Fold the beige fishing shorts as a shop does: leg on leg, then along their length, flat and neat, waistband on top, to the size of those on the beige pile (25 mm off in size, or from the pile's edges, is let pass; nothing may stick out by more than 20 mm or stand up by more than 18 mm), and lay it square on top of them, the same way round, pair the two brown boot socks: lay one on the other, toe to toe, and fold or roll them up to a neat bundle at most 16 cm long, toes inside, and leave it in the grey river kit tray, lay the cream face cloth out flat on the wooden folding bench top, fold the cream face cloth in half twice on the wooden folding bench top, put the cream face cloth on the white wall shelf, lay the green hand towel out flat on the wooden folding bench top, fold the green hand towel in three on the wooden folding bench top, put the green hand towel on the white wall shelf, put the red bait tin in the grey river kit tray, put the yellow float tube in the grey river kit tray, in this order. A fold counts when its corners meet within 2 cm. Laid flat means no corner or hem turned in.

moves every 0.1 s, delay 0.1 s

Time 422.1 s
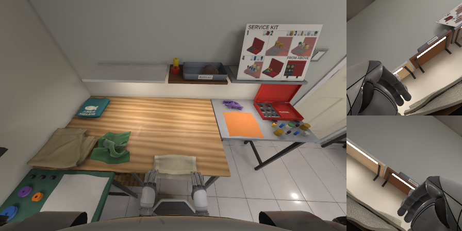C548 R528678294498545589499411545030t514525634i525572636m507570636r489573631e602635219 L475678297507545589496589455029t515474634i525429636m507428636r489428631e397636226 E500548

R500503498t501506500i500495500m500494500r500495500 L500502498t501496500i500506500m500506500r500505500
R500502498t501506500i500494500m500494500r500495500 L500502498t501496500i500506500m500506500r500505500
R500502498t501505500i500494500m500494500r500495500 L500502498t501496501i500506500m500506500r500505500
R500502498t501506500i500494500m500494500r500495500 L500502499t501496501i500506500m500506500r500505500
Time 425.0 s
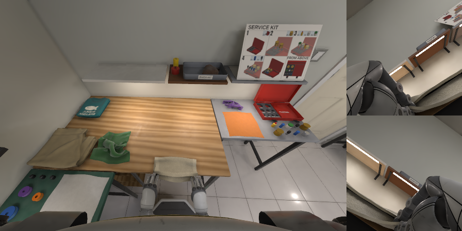C548 R528680293498547588499412547000t517542635i525552635m505552635r489551631e601635218 L475680296507547588496588453000t517459635i525449635m507446637r489449632e397636226 E500548

R501484505494500500500t506544474 L500484505495500500500t506455474
R501484505494500500500t506544474 L501483505494500500500t506455474
R501484504495500500500t506544475 L501483505494500501500t506455474
R501484505495500500500t506544475 L500483505494500501500t506455474
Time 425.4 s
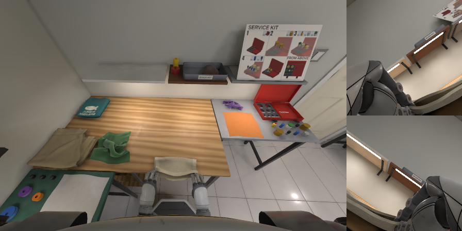C548 R529674295498554584499416554000t517543635i525552635m505551635r489551631e605633216 L475674298507554584496584446000t517459635i525449635m507446637r489449632e394634226 E500548

R501484505495499500500t506544475 L500483505494500500500t506455474
R501483505494500500500t506544475 L500483505494500500500t506455474
R501484505495500500500t506543475 L500484505495500500500t506455474
R501488504496500500500t506543475 L500488504496500500500t506455474
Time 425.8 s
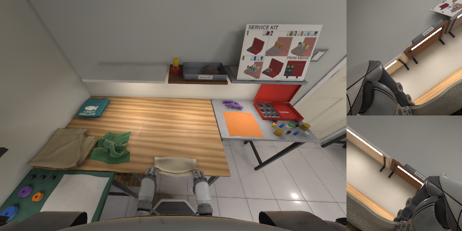C548 R529668297498562579499421562000t517543635i525552635m505551635r489551631e608631215 L475667300507562578495579438000t517459635i525449635m507446637r489449632e390632224 E500548

R500492502497500500500t506543475 L500492502t506455474
R500495501t506543475 L500495501t506455474
Rt506543475 L500498500500500500500t506455474
Rt506543475 Lt506455474
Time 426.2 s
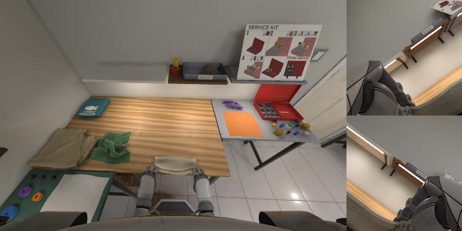C548 R529665298498565576498424564000t517543635i525552635m505551635r489551631e610630214 L475665301507564576495577436000t517459635i525449635m507446637r489449632e389631223 E500548

Rt506543475 Lt506455474
Rt506543475 Lt506455474
R500498499t506543475 L500498499t506455474
R500492499t506543475e501493503 L500492500t506455474e500493501
R500484500t506543475e501484503 L500484500t506455474e500484502
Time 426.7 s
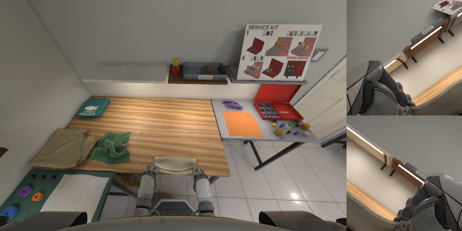C548 R529665298498564577498423564000t517543635i525552635m505551635r489551631e610630214 L475664301507564576495577436000t517459635i525449635m507446637r489449632e389631223 E500548

R500477500t506543475e501478501 L500477500t506455474e500478501
R500473499t506543475e501477499 L500473499t506455474e499477499
R500474499t506543475e501478499 L500473499t506455474e499478499
R500478499t506543475e500479499 L500478499t506455474e500479499
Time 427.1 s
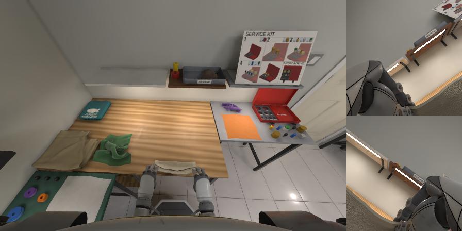C548 R529663298498564577498423564000t517543635i525552635m505551635r489551631e610631214 L475663301507564576495577436000t517459635i525449635m507446637r489449632e389632224 E500548

R500479500t506543475e500479500 L500480499t506455474e500479500
R500479500t506543475e500479500 L500479500t506455474e500479500
R500480500t506543475e500479500 L500479500t506455474e500479500
R500480499t506543475e500479500 L500480500t506455474e500479500
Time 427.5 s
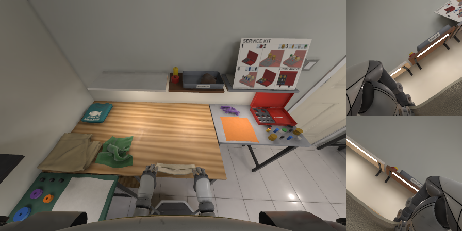C548 R529663298498564577498423564000t517543635i525552635m505551635r489551631e610631214 L475663301507564576495577436000t517459635i525449635m507446637r489449632e389632223 E500548

R500483499t506543475e499479501 L500484499t506455474e501479501
R500491499t506543475e499486501 L500491499t506455474e501486501
Rt506543475 Lt506455474
Rt506543475 Lt506455474
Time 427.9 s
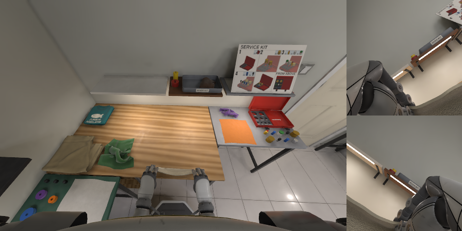C548 R530666298498564577498423564000t517543635i525552635m505551635r489551631e610630215 L475665301507564576495577436000t517459635i525449635m507446637r489449632e389631224 E500548

Rt506543475 Lt506455474
Rt506543475 Lt506455474
Rt506543475 Lt506455474
Rt506543475 Lt506455474
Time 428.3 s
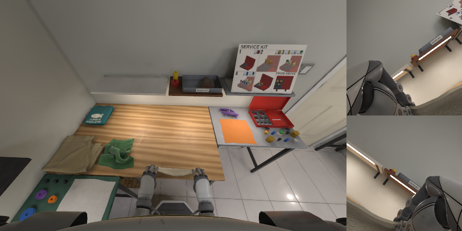C548 R529665298498564577498423564000t517543635i525552635m505551635r489551631e610630215 L475665301507564576495577436000t517459635i525449635m507446637r489449632e389631224 E500548

Rt506543475 Lt506455474
R500499500t506543475e497500492 Lt506455474
Rt506543475e492500479 Lt506455474
Rt506543475e487499470 Lt506455474
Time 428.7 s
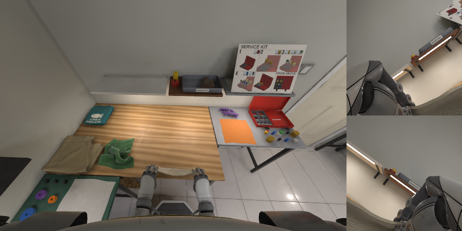C548 R529665298498564577498423564000t517543635i525553635m505551635r489551631e609630213 L475665301507564576495577436000t517458635i525449635m507446637r489449632e389631224 E500548

Rt506543475e484498468 Lt506455474
R500497500t506543475e486498473 L500497500499500500500t506455474
R501493502498500500500t506543475e491498481 L501493502498500501500t506455474
R502488504497500500500t506543475e495497487 L501488505497500501500t506455474
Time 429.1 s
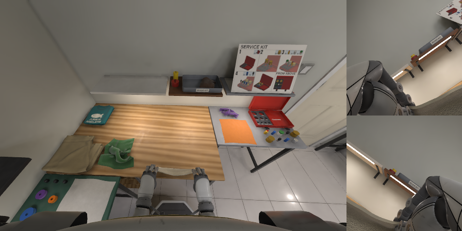C548 R529664299498565576498424565000t517543635i525553635m505551635r489551631e603629201 L475664302507565576495576435000t517458635i525449635m507446637r489449632e390631224 E500548

R502483506496500500500t506543475e497497490 L502484507495500500500t506455474
R502480507495500500500t506543475e496498491 L502481507495500500500t506455474
R502479507494500500500t506543475 L502479507495500501500t506455474
R502479508494500500500t506543475 L502479507494500501500t506455474
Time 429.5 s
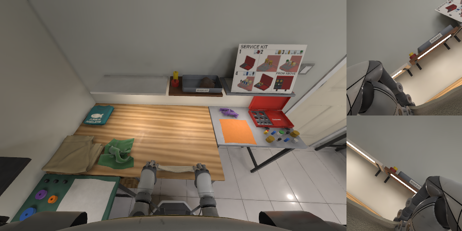C548 R530657301498570571498429570000t517543634i525553635m505551635r489551631e601628196 L476657304506570571494571430000t517458635i525449635m507446637r489449632e389631223 E500548

R502479508495500500500t506543475 L502479508494500500500t506455474
R502479507495500500500t506543475 L502479508495500500500t506455474
R503479508495500500500t506543475 L502479508495500501500t506455474
R503479508495501500500t506543475 L502480508495500501500t506455474e507505508
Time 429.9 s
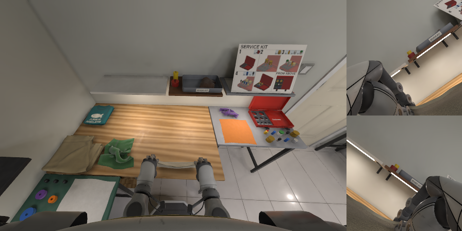C548 R531649304498576565498435576000t517543634i525553635m505551635r489551631e598629194 L477649307506576565494565424000t517458635i525449635m507446637r489449632e391632224 E500548

R502479508495501500500t506543475 L502480508495500500500t506455474e508506510
R502479508494501500500t506543475 L502479508495499500500t506455474e511507511
R502479508494500500500t506543475 L502479508494499501500t506455474
R502481507495500499500t506543475 L502482507495500501500t506455474
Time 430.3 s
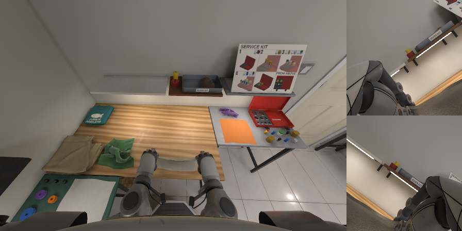C548 R532641307498581558499442581000t517543634i525553635m505551635r489551631e594631196 L478641311505581558494559419000t517458635i525449635m507446637r489449632e394635227 E500548

R502486505496500499500t506543475 L502485505496500500500t506455474
R501490503t506543475 L501490502498500500500t506455474
Rt506543475 Lt506455474
Rt506543475 Lt506455474
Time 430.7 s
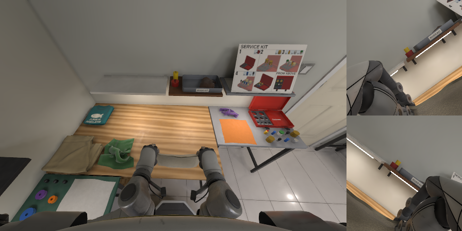C548 R533636309498584554498445584000t517544634i525553635m505551635r489551631e592635201 L478636312505584554493554416000t517458635i525449635m507446637r489449632e399637231 E500548

Rt506543475 Lt506455474
Rt506543475 Lt506455474
Rt506543475 Lt506455474
Rt506543475 Lt506455474
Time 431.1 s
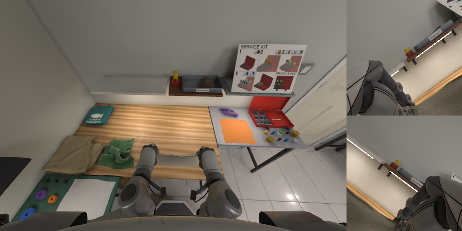C548 R533636309499584555498445584000t517544634i525553635m505551635r489551631e592635201 L478636312505584554493555417000t517458635i525449635m507446637r489449632e399637231 E500548

Rt506543475 Lt506455474
Rt506543475 Lt506455474
Rt506543475 Lt506455474
Rt506543475 Lt506455474
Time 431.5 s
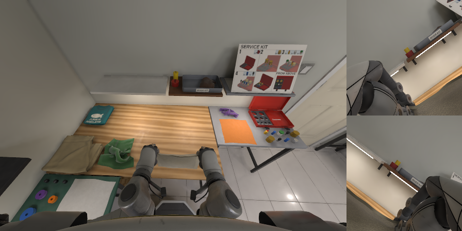C548 R533636309499584555498445584000t517544634i525553635m505551635r489551631e592635201 L478636312505584554493555417000t517458635i525449635m507446637r489449632e399637231 E500548

Rt506543475 Lt506455474
R500502499499500500500t506543475 L500502500499500500500t506455474
R500505500t506543475 L500505500t506455474
R500509501498500500500t506542475 L500509501498500500500t506455474
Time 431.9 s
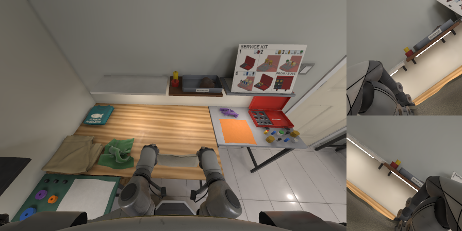C548 R533636309498584554498446584000t517544634i525553635m505551635r489551631e592635201 L478637313505584554493554416000t517458635i525449635m507446637r489449632e399637231 E500548

R500513502498500500500t506542475 L500513502498500501500t506455474
R500514503497500500500t506542475e502501504 L500515503497500501500t506455474
R500514503497500500500t506542475e502501506 L500514504497500500500t506455474
R501512505497500500500t506542475e501502507 L501511505497500500500t506455474
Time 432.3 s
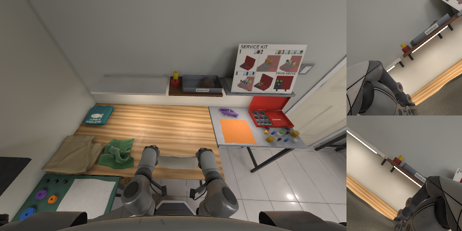C548 R533642311498586551498449586000t517544634i525553635m505551635r489551631e592635202 L478642314504586551493551414000t517458635i525449635m507446637r489449632e398637231 E500548

R501510507t506542475e500503508 L501510507t506455475
R501509510498500500500t506542475e500504511 L501509510498500500500t506455475
R501508512498500500500t506542475e499505514 L501509512498500500500t506455474
R501508514498500500500t506542475e499505516 L501508514498500500500t506456474
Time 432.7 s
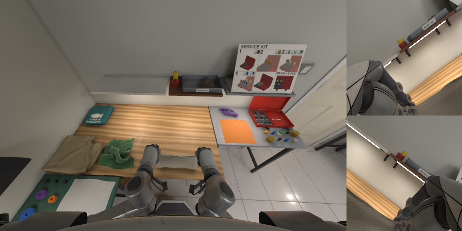C548 R533646314498588548498452588000t517544634i525553635m505551635r489551631e593636205 L479647318504588548493548413000t517458635i525448635m507446637r489449632e399637233 E500548

R501508514498500500500t506542475e500504516 L501507515498500500500t506456474
R501508514498500500500t506542475e500504516 L501507514498500500500t506456474
R502508513498500499500t506542475e499503515 L502508512498500500500t506456474
R501508512498500499500t506542475e499503514 L502508512498500500500t506456475
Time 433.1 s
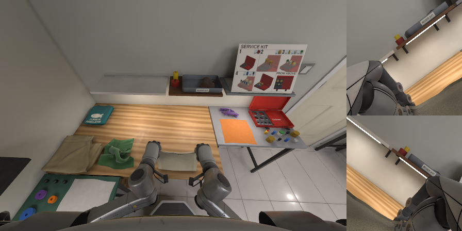C548 R534651320498589546498454589000t517544634i525553635m505551635r489551631e593638211 L479651324504589545493545411000t517458635i525448635m507446637r489449632e399637238 E500548

R501508511497500500500t506542475e499503514 L501508512498500500500t506456475
R501508512t506542475e500503514 L501509511497500501500t506456475
R501508512498501500500t506542475 L501508511t506456474
R501509512498501500500t506542475 L501509512498500500500t506456474
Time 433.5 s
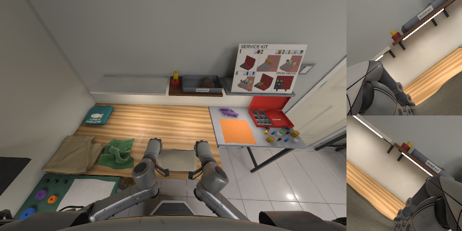C548 R534655327499591542498458591000t517544634i525553635m505551635r489551631e592639219 L480655330504591542492542410000t517458635i525448635m507446637r489449632e401638243 E500548

R501509511498500500500t506542475 L500509512497500500500t506456475e501499512
R501509511498500500500t506542475 L501508512t506456475e501499513
R501508512498500500500t506542475 L501508511498500500500t506456475e502499511
R501509512497500500500t506542475 L501509511498500500500t506456474e503500510
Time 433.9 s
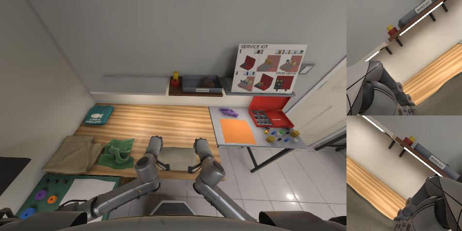C548 R535659331499592539498461592000t517544634i525553635m505551635r489551631e592640222 L480659334503592539492539408000t517458635i525448635m507446637r489449632e402638247 E500548

R501508512t506542475 L501509511498500500500t506456474e503500510
R501509511498500500500t506542475 L501509511498500500500t506456475e503500510
R500509511498500500500t506542475 L501509511498500500500t506456475e503499510
R501509511498500500500t506542475 L501509512498500500500t506456475
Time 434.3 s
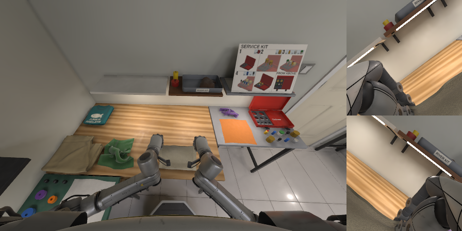C548 R535664337499593536498464593000t517544634i525553635m505551635r489551631e592641229 L481664340503593536492536407000t517458635i525448635m507446637r489449632e403637252 E500548

R501509511498500500500t506542475 L501509512498500500500t506456475
R501509511498500500500t506542475 L501509511498500500500t506456475
R501509511t506542475 L501509511498500500500t506456475
R502509511498500500500t506542475 L501508511t506456475
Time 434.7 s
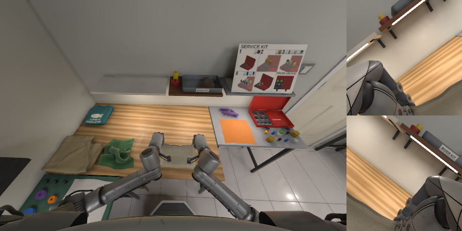C548 R535668341499594533498467594000t517544634i525553635m505551635r489551631e591641232 L481668345503594533492533406000t517458635i525448635m507446637r489449632e404637255 E500548

R501509512t506542475 L501509511498500501500t506456475
R501508510499500500500t506542475 L501508509t506456475
R500506507499500500500t506542475 L501506507499500500500t506456475
R500503503t506542475 L500503504t506456475
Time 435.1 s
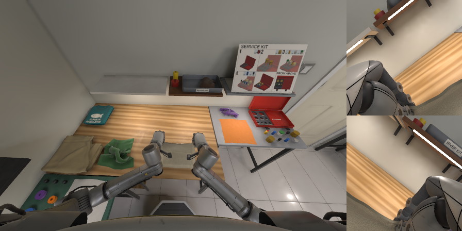C548 R536672346499595531498468595000t517544634i525553635m505551635r489551631e590641236 L482672349502595531492531405000t517458635i525448635m507446637r489449632e406637258 E500548

Rt506542475 Lt506456475
R500499499t506542475 Lt506456475
Rt506542475 Lt506456475
Rt506542475 Lt506456475
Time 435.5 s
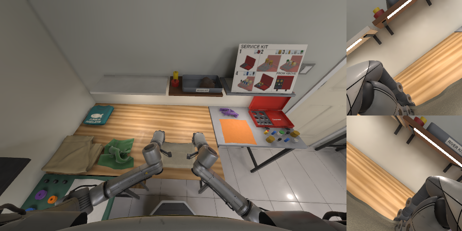C548 R536672347499595531498469595000t517544634i525553635m505551635r489551631e590641238 L482672350503595531492531405000t517458635i525448635m507446637r489449632e407637259 E500548

Rt506542475 Lt506456475
Rt506542475 Lt506456475
Rt506542475 Lt506456475
Rt506542475 Lt506456475
Rt506542475 Lt506456475
R500499497t506542475 L500500497t506456475
R500500495t506542475 L500500495t506456475
R499500493501500499500t506542475e503499497 L499500492501500500500t506456475
R499500491t506542475 L499500490t506456475
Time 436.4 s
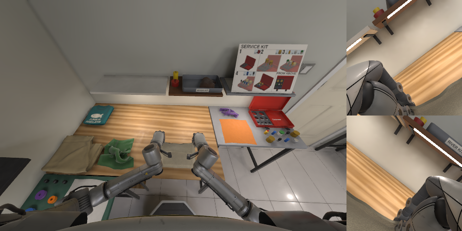C548 R536672346499595531498469595000t517544634i525553635m505551635r489551631e590641237 L482673349503595531492531405000t517458635i525448635m507446637r489449632e407638258 E500548

R499501489501500500500t506542475 L499501489502500500500t506456475e496500494
R499502489501500500500t506542475 L499501489t506456475
R499502489502500500500t506542475 L499502488501500500500t506456475
R499501489t506542475 L499502488501500500500t506456475
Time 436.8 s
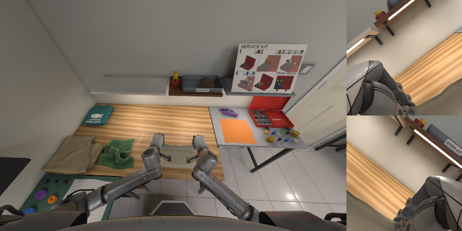C548 R535673342499594533498467594000t517544634i525553635m505551635r489551631e591641232 L481673345503594533492533406000t517458635i525448635m507446637r489449632e405638254 E500548

R500502489502500500500t506542475 L499502489502500500500t506456475
R499502489502500500500t506542475 L499502489502500500500t506456475
R499502489502500500500t506542475 L499503489502500500500t506456474
R499503489502500500500t506542475 L499503489502500499500t506456474
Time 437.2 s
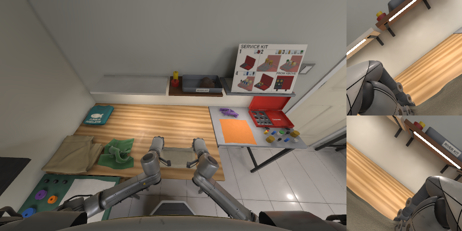C548 R535674338499594535498465594000t517544634i525553635m505551635r489551631e590641228 L481674341503594535492535407000t517458635i525448635m507446637r489449632e404638250 E500548

R499504489t506542475 L499504489502500500500t506456475
R499505489502500500500t506542475 L499504490502500500500t506456475
R499506491t506542475 L500505490t506456475
R500506491502500501500t506542475 L499507490502500500500t506456474
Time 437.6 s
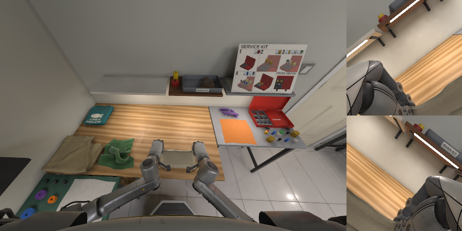C548 R534676334499592538498462592000t517544634i525553635m505551635r489551631e589641221 L480676337503592538492538408000t517458635i525448635m507446637r489449632e404639244 E500548

R500506491502500501500t506542475 L499507491t506456474
R500507492502500500500t506542475 L500507491502500500500t506456475e498499495
R499508492t506542475 L500507492t506456475e498499496
R499508493501500500500t506542475 L499508494t506456475
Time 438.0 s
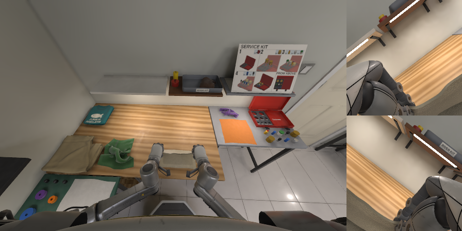C548 R534679331499592540498460592000t517544634i525553635m505551635r489551631e588641218 L480679333503592540492540409000t517458635i525448635m507446637r489449632e403639242 E500548

R499508494t506542475 L499508494501500499500t506456474
R500509494501500500500t506542475 L500508494t506456474
R500509494t506542475 L500509494501500500500t506456475
R500509494501500500500t506542475e500499496 L500509494t506456475
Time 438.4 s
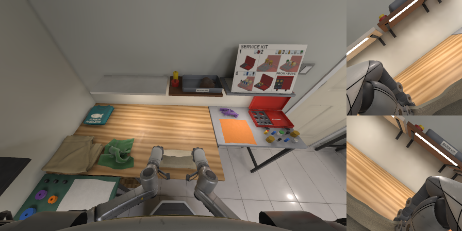C548 R534682329499591541498459591000t517544634i525553635m505551635r489551631e587640214 L480683331504591541493542409000t517458635i525448635m507446637r489449632e403639239 E500548

R500509494t506542475 L499509495t506456475
R500509494t506542475 L499509495t506456474
R500509495t506542475 L500509495t506456474
R499508495t506542475 L500509495t506456475
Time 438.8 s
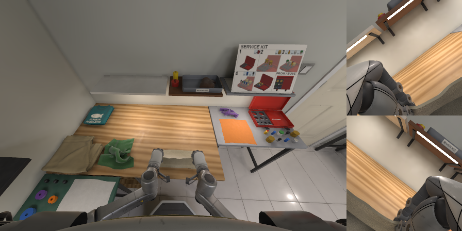C548 R534687326499591542498458591000t517544634i525553635m505551635r489551631e586640212 L480687329504591542492542410000t517458635i525448635m507446637r489449632e404639237 E500548

R500508496t506542475 L499507495t506456475
R500505497t506542475 L499505496t506456475
R500503498t506542475 L500503498t506456474
Rt506542475 L500501499t506456474
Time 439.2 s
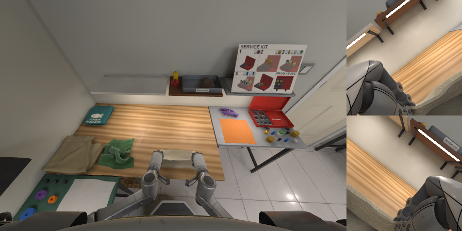C548 R534690325499591542498458591000t517544634i525553635m505551635r489551631e585640211 L480690328504591542492542410000t517458635i525448635m507446637r489449632e404639236 E500548

Rt506542475 Lt506456475
Rt506542475 Lt506456475
Rt506542475 Lt506456475
Rt506542475 Lt506456474
Rt506542475 Lt506456474
Rt506542475 Lt506456475
R500500498t506542475 L500500499t506456475
R500501497t506542475 L500501498t506456475
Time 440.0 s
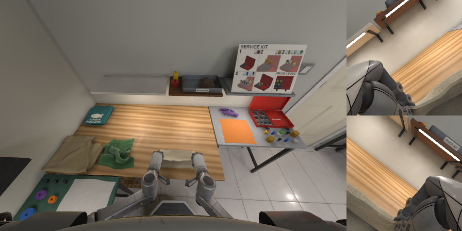C548 R534690325499591542498458591000t517544634i525553635m505551635r489551631e585640211 L480691328504591542492542410000t517458635i525448635m507446637r489449632e404639236 E500548

R500503496t506542475 L500503496t506456474
R500505496t506542475 L500504495t506456474
R500506495t506542475 L500505495t506456474
R499506494t506542475 L500506495t506456475e499500500
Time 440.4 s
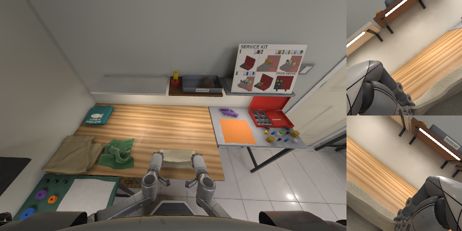C548 R534692324499591542498458591000t517544634i525553635m505551635r489551631e584640210 L480692326504591542493542410000t517458635i525448635m507446637r489449632e404640235 E500548

R499506494t506542475 L500506495t506456475e499500500
R500505495t506542475 L500506495t506456475e499500499
R500506495t506542475 L500506494t506456474
R500506495t506542475 L499506494t506456474
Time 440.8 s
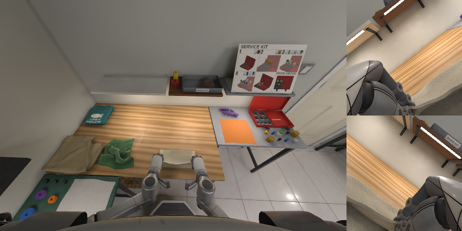C548 R534695322499591542498458591000t517544634i525553635m505551635r489551631e583640208 L480695324504591542493542410000t517458635i525448635m507446637r489449632e404639235 E500548

R500506494t506542475 L499506494t506456474
R499506494t506542475 L500506494t506456475
R499506495t506542475 L500506495t506456475
R500506495t506542475 L500507495t506456475
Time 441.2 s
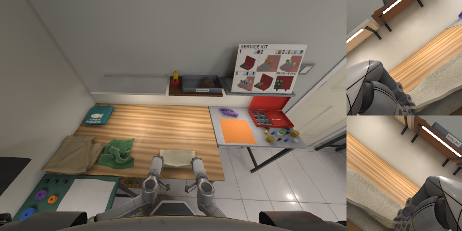C548 R533698320499591542498458591000t517544634i525553635m505551635r489551631e583640207 L479698323504591542492542410000t517458635i525448635m507446637r489449632e404640234 E500548

R500505495t506542475 L500506495t506456474
R500504496t506542475 L500504496t506456474
R500503497t506542475 L499502497t506456474
Rt506542475 Lt506456475
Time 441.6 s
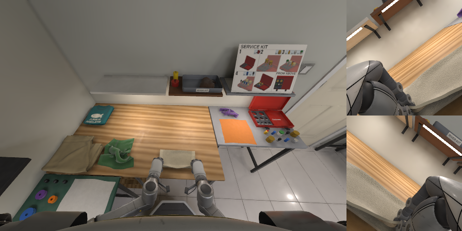C548 R533700319499591542498458591000t517544634i525553635m505551635r489551631e583639207 L479700321504591542492542410000t517458635i525448635m507446637r489449632e405640233 E500548

Rt506542475 Lt506456475
Rt506542475 Lt506456474
Rt506542475 Lt506456474
Rt505539478i494478488m500489493r500502500 Lt505459478i493521489m499514492r500498500
Rt502520490i497493496m501502498r500510501 L500499499t502479490i497506496m500501496r500491500
R500499498t498493499i500513500m501512499r500518501 L500499498t498505499i501484502m501483501r500480501
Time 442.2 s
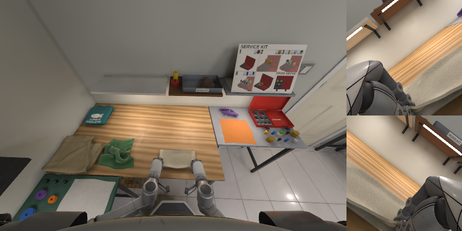C548 R533700318499591542498458591000t518544634i525554636m506552635r489552631e583639207 L479700321504591542492542410000t517458635i526448635m504447636r489448631e405640233 E500548

Rt497481500i501520500m500518500r500520500 Lt497517500i500483500m502480500r500478501
Rt496477501i499520499m500518501 Lt497521500i499479499m501483499r500486500
Rt497484501i499513499m500517501r500508499 Lt498514501i499487499m500490499r500493499
Rt499495501i499504500m500508501 Lt499504500i499494500m500496500r500497499
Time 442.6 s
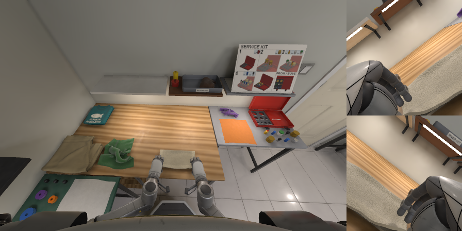C548 R533700318499591542498458591031t515527634i525575635m506571635r489573632e583639206 L479700321504591542492542410030t515473634i525427635m506427635r489426632e405640232 E500548

Rt500501500i500499500m500503500r500502500
Rm500499500 Li500501500
R501499499
L500499499
R500499498 L500499498
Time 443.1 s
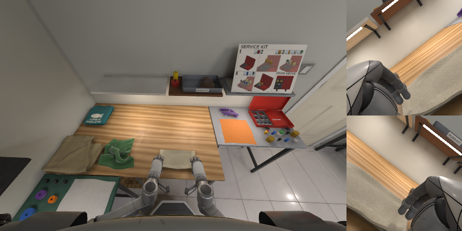C548 R533700318499591542498458591035t514526634i525576635m506576635r489576631e583639206 L479700321504591542492542410034t514475634i525424635m506424636r489424631e405640232 E500548

R500499498 L500499498
R500499498 L500499498
L500498498
R500499498
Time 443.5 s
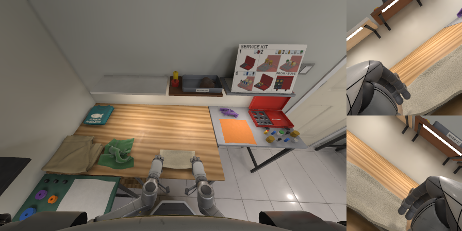C548 R534700318499591542498458591034t514526634i525576635m506576635r489576631e583639206 L479700320504591542492542410034t514475634i525424635m506424636r489424631e405640232 E500548

L500499498
R501499498
R501498498 L500499497
R500498496 L500498496
